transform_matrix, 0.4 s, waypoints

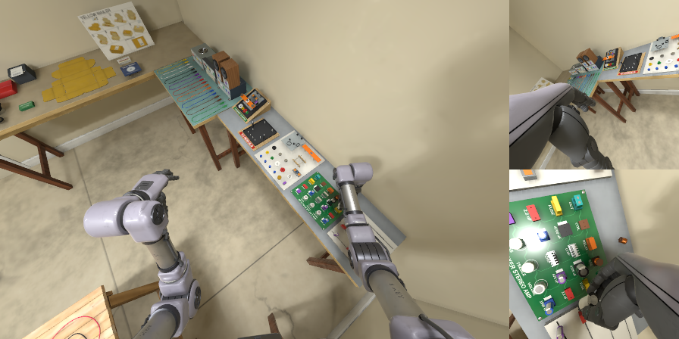R 388 -449 112, -70 20 -68, 54 -48 -69, 18, tips 15 29 124, 22 62 125, 5 61 125, -12 43 56, -28 40 51. L 428 265 373, 7 6 -100, -99 15 -6, 96, tips 15 12 123, 26 -105 124, 5 -106 125, -16 -106 122, -40 -102 103. Base. Head -6 64. Camera 221 -6 930, 43 -4 -90, -10 -100 0
right matrix: 0.466 0.539 -0.701 0.388 0.854 -0.482 0.197 -0.449 -0.231 -0.691 -0.685 0.112; gripper: 0.018; thumb: 0.015 0.029 0.124; index: 0.022 0.062 0.125; middle: 0.005 0.061 0.125; ring: -0.012 0.043 0.056; little: -0.028 0.040 0.051
left matrix: -0.149 -0.987 0.065 0.428 -0.986 0.153 0.063 0.265 -0.072 -0.055 -0.996 0.373; gripper: 0.096; thumb: 0.015 0.012 0.123; index: 0.026 -0.105 0.124; middle: 0.005 -0.106 0.125; ring: -0.016 -0.106 0.122; little: -0.040 -0.102 0.103
base: 0.000 0.000 0.000
head: -0.099 1.122

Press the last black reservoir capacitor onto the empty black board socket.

right matrix: 0.748 0.396 -0.532 0.442 0.572 -0.791 0.216 -0.423 -0.335 -0.466 -0.819 0.109; gripper: 0.003; thumb: 0.017 0.046 0.119; index: 0.021 0.054 0.122; middle: 0.005 0.052 0.121
